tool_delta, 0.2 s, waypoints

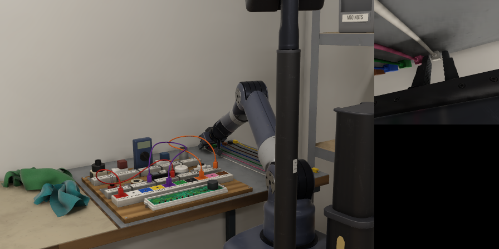R 59 531 1918, -40 57 71, -87 0 -49, 23. Base. Camera 547, -1 22 98, 100 3 0

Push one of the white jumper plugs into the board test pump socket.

R500500500500500500477 B500500500
